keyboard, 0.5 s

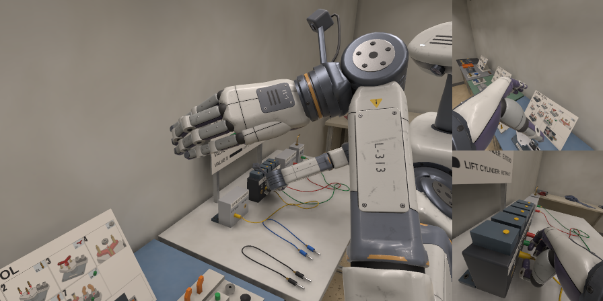R 189 732 1335, -25 86 44, 59 -22 78, 9, tips 17 30 106, 18 65 108, 7 43 74, -10 40 65, -21 40 58. L -18 158 458, -51 67 54, 83 24 50, 96, tips 15 12 123, 21 -106 124, 4 -106 125, -13 -107 122, -28 -104 102. Base. Camera 773, 0 37 93, 100 1 0

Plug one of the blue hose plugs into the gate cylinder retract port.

R> d36 r55 s28 k4 q22 l1 x1 index 1 -1 0 little 0 -1 1
